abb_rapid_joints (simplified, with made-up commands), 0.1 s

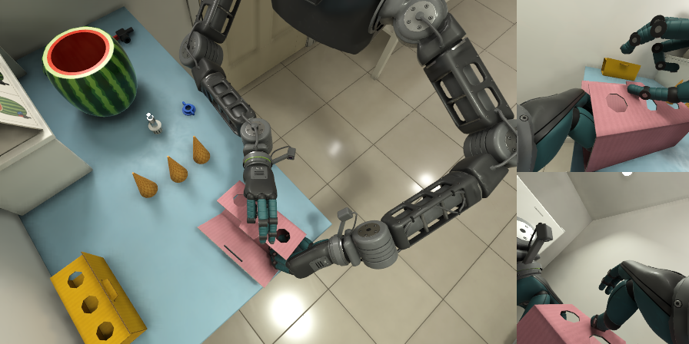R joints 54 -1 -69 81 -39 -30 83, 605 262 139, 68 57 -46, 35 30 89, 49, tips 14 15 125, 24 79 125, 6 79 125, -10 40 66. L joints 43 69 -52 94 111 -37 15, 587 290 21, -3 -73 -68, -100 4 0, 15, tips 15 -31 124, 24 -61 125, 6 -61 125, -10 -40 66. Torso joints 256. Base. Camera 718 328 745, -31 -25 -92, -63 78 1
T_ROB_R: MoveAbsJ [53.6,-1.2,-69.0,80.5,-39.2,-29.9,83.0], v10, fine, tool0;
T_ROB_R: g_MoveTo 49.0;
T_ROB_R: Set_thumb [14.3,15.2,124.8];
T_ROB_R: Set_index [23.7,79.0,125.1];
T_ROB_R: Set_middle [6.4,79.3,125.1];
T_ROB_R: Set_ring [-9.8,40.2,66.3];
T_ROB_L: MoveAbsJ [43.4,68.8,-51.6,94.2,111.4,-36.9,14.8], v10, fine, tool0;
T_ROB_L: g_MoveTo 14.8;
T_ROB_L: Set_thumb [14.9,-31.3,124.3];
T_ROB_L: Set_index [23.7,-60.9,125.1];
T_ROB_L: Set_middle [6.3,-61.5,125.4];
T_ROB_L: Set_ring [-9.8,-40.3,66.1];
Set_torso [255.9];
Set_base [0.0,0.0,0.0];

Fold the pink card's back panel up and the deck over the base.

T_ROB_R: MoveAbsJ [53.6,-1.1,-69.0,80.7,-39.2,-30.0,82.9], v20, fine, tool0;
T_ROB_R: g_MoveTo 52.7;
T_ROB_R: Set_thumb [13.3,11.4,124.8];
T_ROB_R: Set_ring [-9.8,40.2,65.9];
T_ROB_L: MoveAbsJ [43.1,68.8,-51.6,94.3,111.6,-36.8,14.6], v40, fine, tool0;
T_ROB_L: g_MoveTo 19.1;
T_ROB_L: Set_thumb [14.3,-29.9,124.4];
T_ROB_L: Set_index [23.9,-61.4,125.1];
T_ROB_L: Set_middle [6.2,-67.0,127.6];
T_ROB_L: Set_ring [-9.8,-40.3,66.3];
